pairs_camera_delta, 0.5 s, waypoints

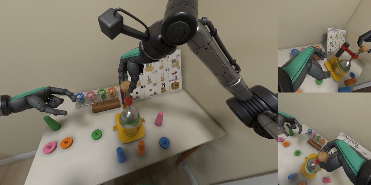R -39 -26 331, -20 78 60, -48 -61 63, 34, tips 14 22 124, 23 70 125, 6 71 125, -10 43 56, -22 41 52. L -259 45 366, 83 43 36, -2 67 -74, 50, tips 15 -14 124, 24 -79 125, 6 -79 125, -10 -40 66, -21 -39 59. Base. Camera 525, 1 -73 -68

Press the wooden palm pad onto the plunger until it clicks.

R: position x=+0 y=+10 z=+10 rotation rx=-0.6 ry=+0.2 rz=+0.6 grip=-15 thumb thumb_x=+5 thumb_y=+41 thumb_z=-16 index index_x=-3 index_y=-22 index_z=-7 middle middle_x=-1 middle_y=-21 middle_z=-8 ring ring_x=+0 ring_y=+0 ring_z=+0 little little_x=+1 little_y=+0 little_z=+0 | L: position x=+1 y=+1 z=+0 grip=-1 thumb thumb_x=+0 thumb_y=-1 thumb_z=+0 index index_x=+0 index_y=+0 index_z=+0 middle middle_x=+0 middle_y=+0 middle_z=+0 ring ring_x=+0 ring_y=+0 ring_z=-1 little little_x=+0 little_y=-1 little_z=+0 | base forward=-1 left=+0 turn_left=+0.0
